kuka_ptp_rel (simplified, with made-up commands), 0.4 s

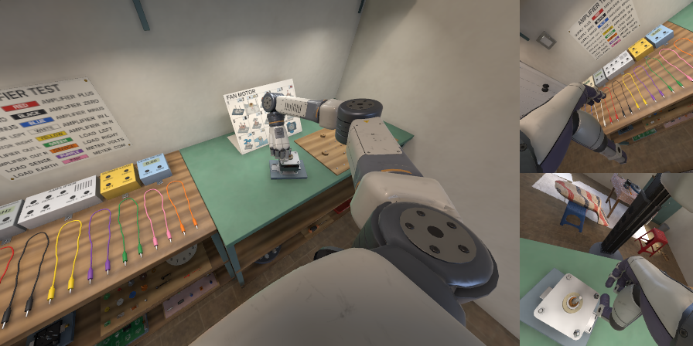R joints 85 52 -97 58 110 -109 -143, 506 -454 117, -1 -10 -100, -87 48 -4, 4, tips 18 33 106, 18 61 108, 6 44 75, -10 41 66, -21 39 60. L joints 96 96 -57 126 94 -90 31, 381 400 386, 0 0 -100, -100 0 0, 96, tips 15 12 123, 21 -106 124, 4 -106 125, -13 -107 122, -28 -104 102. Torso joints 701. Base. Camera 115 -47 612, 55 -40 -73, -59 -81 0

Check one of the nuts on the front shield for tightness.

R: PTP_REL {A1 -0.82, A2 -0.70, A3 -0.76, A4 1.10, A5 -2.90, A6 0.85, A7 -4.83}
L: PTP_REL {A1 0.14, A2 -0.34, A3 0.22, A4 -0.36, A5 0.08, A6 -0.43, A7 -0.04}
SET_torso({t1 -2.4})
